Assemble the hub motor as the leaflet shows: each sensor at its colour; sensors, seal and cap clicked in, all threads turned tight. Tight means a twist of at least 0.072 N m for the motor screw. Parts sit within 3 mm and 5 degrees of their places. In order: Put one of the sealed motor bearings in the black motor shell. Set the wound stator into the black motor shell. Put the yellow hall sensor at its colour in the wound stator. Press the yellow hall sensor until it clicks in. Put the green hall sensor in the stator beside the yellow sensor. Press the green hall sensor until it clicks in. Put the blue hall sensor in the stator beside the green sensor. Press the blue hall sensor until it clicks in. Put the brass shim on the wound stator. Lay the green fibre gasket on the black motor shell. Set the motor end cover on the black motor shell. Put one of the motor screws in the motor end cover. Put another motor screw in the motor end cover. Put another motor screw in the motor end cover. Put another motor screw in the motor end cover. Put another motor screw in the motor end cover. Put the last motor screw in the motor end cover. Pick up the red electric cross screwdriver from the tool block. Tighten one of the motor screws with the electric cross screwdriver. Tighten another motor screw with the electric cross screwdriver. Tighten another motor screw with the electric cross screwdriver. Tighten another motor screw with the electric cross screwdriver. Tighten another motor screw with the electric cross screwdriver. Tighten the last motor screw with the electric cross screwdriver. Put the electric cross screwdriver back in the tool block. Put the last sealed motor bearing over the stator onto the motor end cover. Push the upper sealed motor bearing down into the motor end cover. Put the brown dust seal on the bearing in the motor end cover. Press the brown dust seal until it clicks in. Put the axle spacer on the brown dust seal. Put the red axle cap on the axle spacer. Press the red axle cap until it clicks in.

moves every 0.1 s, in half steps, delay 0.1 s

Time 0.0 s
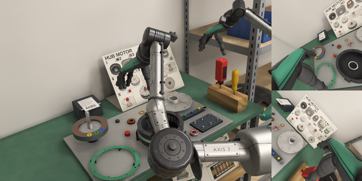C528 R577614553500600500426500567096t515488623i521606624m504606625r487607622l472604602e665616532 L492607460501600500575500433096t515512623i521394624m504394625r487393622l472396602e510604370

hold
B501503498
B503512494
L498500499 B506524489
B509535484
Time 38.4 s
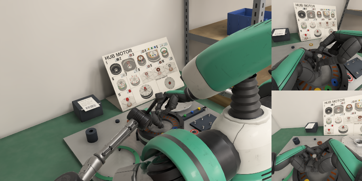C528 R510650483434570470456497590008t515534623i522557626m507558625r490543556l478541551e631654468 L509661483557576530544503410012t512467624i524439625m501439624r490457556l478458551e446637374

Lt508460478m504520490
R501500498
hold
R500494500500500500500t507538479 L498496499500500500500
Lm506521489
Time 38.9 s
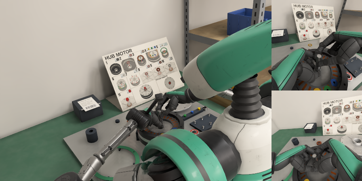C528 R511650483434570472458497591008t515534623i522557626m507558625r490543556l478541551e631654468 L509661483557576530543504410011t511466624i525441624m499439624r490457556l478458551e446637374

hold
R503494497
hold
Li495518491m503521489
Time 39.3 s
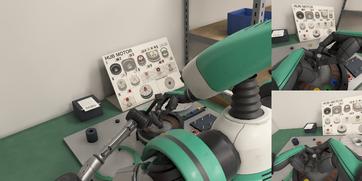C528 R510650483434570472458497591008t515534623i522557626m507558625r490543556l478541551e631654468 L509661483557576531543504410011t512466624i525441624m502439625r490457556l478458551e446637374

hold
R503494500 L500496497500500500500t509460478i495519491m501520490
Li495517491m495518492
hold
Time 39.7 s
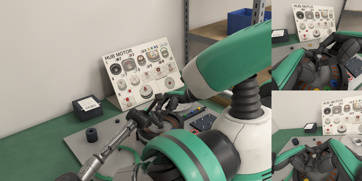C528 R511650483434570472458497591008t515534624i522557626m507558625r490543556l478541551e631654468 L509661483557576531543504410011t512467624i527444623m511437625r490457556l478458551e446637374

L500496497t511459478i494516492m496520491
Lm498522489
hold
hold
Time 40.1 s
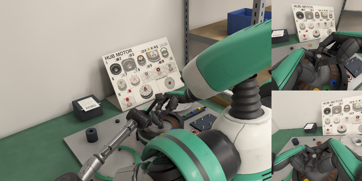C528 R510650483434570472458497591008t515534623i522557626m507558625r490543556l478541551e631654468 L509661483557576531543504410010t512466624i526443623m499439624r490457556l478458551e446637374

Rt506537481m498480490 Lt511460479i494518492m506521489
R501500496t503519493i499489496m499490496 L500502497t505480493i497508497m505511495
R501504496498500499500t500499500i500501500m501500500 L500508497498500499500t500501500i501500500m500501500
R501506496m501501500 L501510498497500497500t500501500i501500500m499499500
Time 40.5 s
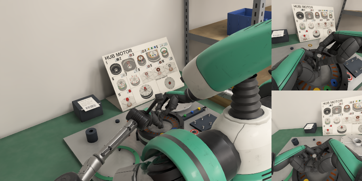C528 R510650483434570472458497591009t515533624i522557626m506558625r490543556l478541551e631654468 L509661483557576531543505410011t512467624i525442624m501439625r490457556l478458551e446637374

Rt500499500i499502500m500502500 Lt500501500i500499500m498498500
Rt500499500i499501500m500502500 Lt500501500i500498500
Rt500497500i499503500m500503500 L501508498497500500500t501503500i500496500m499496501r500500501l500500501
Rt500492500i500510499m500509500r500499502l500499501 Lt502511500i499488501m500487502r500502504l500502504
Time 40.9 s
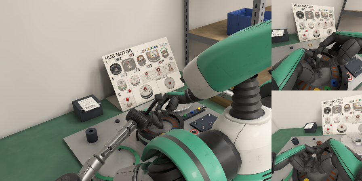C528 R511650482434570471458498591015t515531624i522561626m507562625r490543556l478541551e631654468 L509662483557576530543504410016t512470624i527439624m500438624r490457556l478458551e446637374

Rt500492500i501511499m499512499r500498506l501498505 Lt503511500i499485501m503482502r500501503l500501503
Ri502507500m499509500r500498504l500499504 Lt502507500i497489501m506481502r500502506l501502505
Ri502502500m499502500r500497504l501499506 L500506500t501501500i498498500m506484501r500501505l500500503
Rr500499505 Lm507490500r500500504l500500503
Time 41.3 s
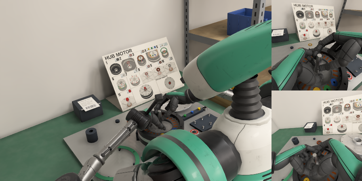C528 R510651482434570471458498591033t515524624i523571626m506572625r490541560l478540555e631654468 L509662483557576530543503410041t514480624i525425625m505422625r490459561l478460556e446637374

Rl501499504 Lm505495500r500500502l500500502
Rr500501503l500500502 Lm501505500r500500502l501500502
Rr500500502l500500501 Lm497510500l501500502
Rr500500501 Lm497511500r500500502l501501502
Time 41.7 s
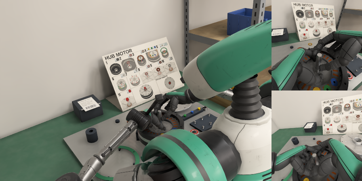C528 R511651482434570471458498591032t515523624i524570625m506571625r490540565l479539559e631654468 L509662483557576530543503410041t515479624i524427625m509419625r490460565l479460558e446637374

Lm498507500l500501502
Ll500501502
hold
Lm499502500
hold
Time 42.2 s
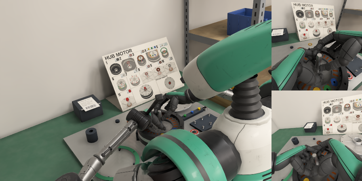C528 R511650482434570471458498591032t515523624i524570625m506571625r490540566l479539559e631654468 L509662483557576530543503410036t515479624i524427625m506428625r490460566l479461561e446637374

hold
R500498500 L498500499l500499500
hold
Lm500501501l500499499
R507490504 L493492496
R521476509 L482478490
R534464518502492494500 L466458482m500499500
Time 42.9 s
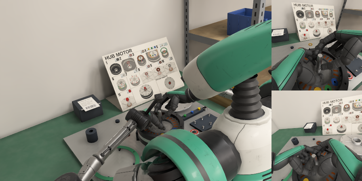C528 R514647484435570471457498590032t515523624i524570625m506571625r490540566l479539559e632652468 L506659481557577530543503410035t515479624i524427625m506429626r490460566l479461560e445636373

R542454524506482487500 L452442471
R540454530513470477500 L438434462494506511500m500499499
R535464534520456470500 L430436453487512525500
R528474536525450466500 L424438448480516540500
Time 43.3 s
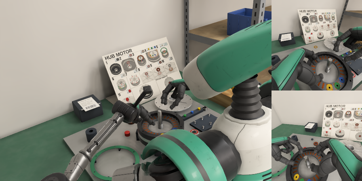C528 R523640490457584466435498576032t515523624i524570625m506571625r490540566l479539559e635641474 L492646472549584522538502408036t515479624i524427625m506428625r490460566l479461560e440626365

R520482535529448467500 L424444445478520549500
R519490534533448470500 L425450443480522553500e491442485
R518494535534448474500 L426456445480522553500e493448484
R518496535537448476500 L435460450485518547500
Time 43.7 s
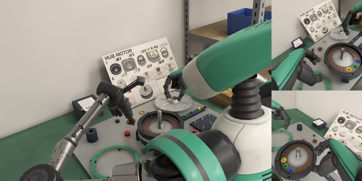C528 R527638497485596475414499550032t515523624i524570625m506571625r490540566l479539559e627635481 L477637461520598506525501403036t515479624i524427625m506428625r490460566l479461560e438614360

R521496538539450480500 L446468458489514535500
R519498536534458487500 L460476470494510523500
R517500530525468492500 L474482478496506515500
R512500520517482496500 L485490487496502507500
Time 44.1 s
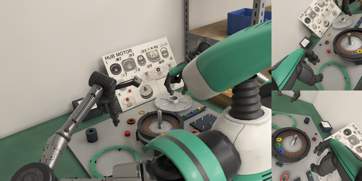C528 R532638506500600497402501521032t515523624i524570625m506571625r490540566l479539559e625632483 L468632454502600500518499402036t515479624i524427625m506428625r490460566l479461560e438611356

hold
hold
R500498497500500500500
B500495500
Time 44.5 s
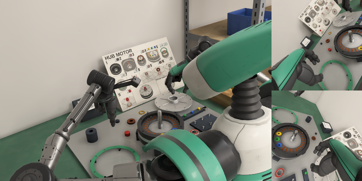C528 R532638507501600500402501519032t515523624i524570625m506571625r490540566l479539559e625632483 L467631453501600499518499402036t515479624i524427625m506428625r490460566l479461560e438610356

R500500500 B499484501
B499471502
B499463502
B499464502
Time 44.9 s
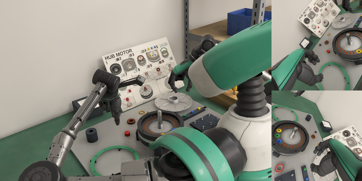C528 R540638512501600500402501518032t515523624i524570625m506571625r490540566l479539559e633632489 L475632458501600499518499402036t515479624i524427625m506428625r490460566l479461560e447610361

B499474502
B499489501
hold
hold
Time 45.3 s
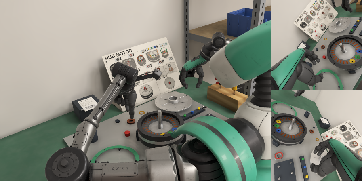C528 R547638516500600500402500518032t515523624i524570625m506571625r490540566l479539559e639632492 L482631462500600499518499402036t515479624i524427625m506428625r490460566l479461560e453610364

hold
hold
hold
hold
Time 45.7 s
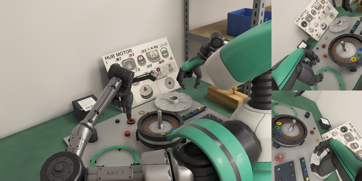C528 R546638516501600500402501518032t515523624i524570625m506571625r490540566l479539559e639632492 L481631462500600499518499402036t515479624i524427625m506428625r490460566l479461560e452610364

hold
hold
hold
Ri500501500
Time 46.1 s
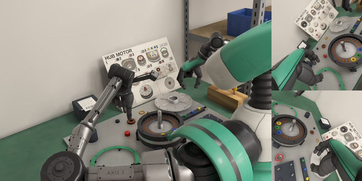C528 R546638516501600500402501518032t515523624i524570625m506571625r490540566l479539559e639632492 L481632462501600499518499402036t515479624i524427625m506428625r490460566l479461560e452610364

Rt500496501i499506501m500495498
Rt500485502i497518502m499481485
Rt500473501i494527500m499474467
Rt500471498i493527497m500479460
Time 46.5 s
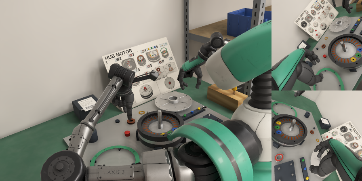C528 R546638516501600500402501518052t515503626i519593627m505547600r490540566l479539559e639632492 L481632462501600499518499402036t515479624i524427625m506428625r490460566l479461560e452610364

Rt500479497i494518496m501493470
Rm501499486
Rm501499494
Rm500500495
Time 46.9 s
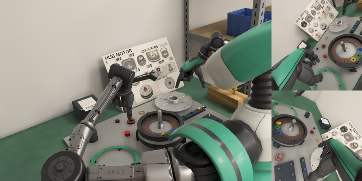C528 R546638516501600500402501518071t515488623i515606624m506543578r490540566l479539559e639632492 L481631462500600499518499402036t515479624i524427625m506428625r490460566l479461560e452610364

hold
hold
hold
hold
R510506513t500505501i500489502
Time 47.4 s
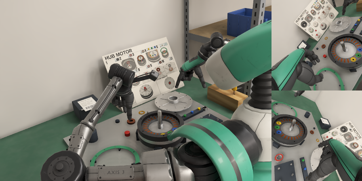C528 R546638516501600500402501518072t515488623i515606624m506544574r490540566l479539559e639632492 L481631462501600499518499402036t515479624i524427625m506428625r490460566l479461560e452610364

R523518529500502500500t500510502i500484502
R535542542500506500500t500512501i500484501
R540566549500508500500t500513500i500488500
R540582549500508500500t500510500i500489500
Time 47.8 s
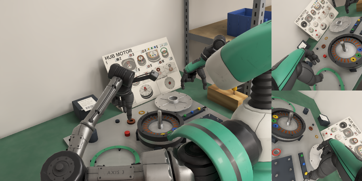C528 R552647524501600500402501521049t515501625i515587625m506544574r490540566l479539559e645633489 L481631462501600499518499402036t515479624i524427625m506428625r490460566l479461560e452610364

R534588544500508503500t500511500i500488500
R523582529502508501500t500512500i500488500
R514570517t500510500i500488500
R506552508500502500500t500510500i500488500
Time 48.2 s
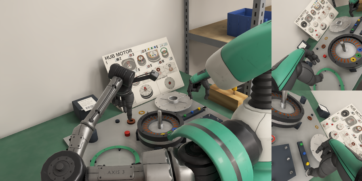C528 R558666531500600500404500526027t515516625i515571626m506544574r490540566l479539559e651637485 L481631462501600499518499402036t515479624i524427625m506428625r490460566l479461560e452610364

R503536503t500509500i500494500
R500516500t500510500i500495500
R500504500t500504500
Rt501509498i502486497m500500499r500500499l500500499
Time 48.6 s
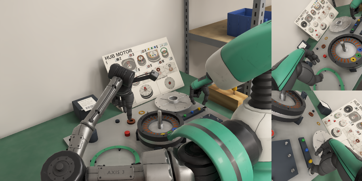C528 R558669531500600500404500526014t515525625i515565626m506544574r490540566l479539559e652638484 L481631462501600499518499402036t515479624i524427625m506428625r490460566l479461560e452610364

Rt500502500i500499500m501500500r500500501l501500500
R500502500t500504499i500497499r500500501
R503516500t501515496i502489496m500500498r500501498l500500499
R504530498t500502500i500503500m499500500r500501500l500500501
